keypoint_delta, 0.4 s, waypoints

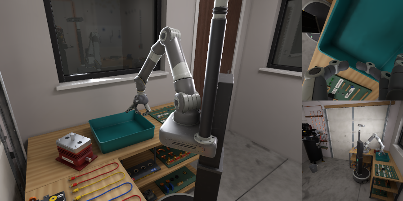R -76 590 1243, 0 100 0, -86 0 51, 17, tips 0 -22 158, 30 123 158, 0 19 160, -30 124 157. Base. Camera 753, 0 35 94, 100 0 0

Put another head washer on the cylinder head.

R598524607500501490502501508t500500500i500502498m500500500r500500500 B500500500
